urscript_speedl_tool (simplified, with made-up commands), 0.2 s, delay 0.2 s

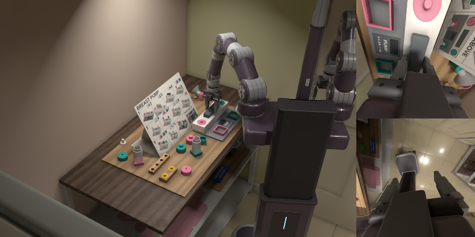R 731 1110 1717, 0 100 0, 100 0 -9, 94. L 189 1307 1921, 0 100 1, -85 -1 52, 44. Base. Camera 2250, 0 58 81, 100 0 0

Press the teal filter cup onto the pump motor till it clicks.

right: speedl(in_tool([0.000, 0.000, 0.000, 0.00, 0.00, 0.00]), a=5)
right: rq_move(0)
left: speedl(in_tool([0.163, -0.050, -0.041, 0.00, -0.01, 0.51]), a=5)
left: rq_move(135)
set_base([0.000, 0.000, 0.00])
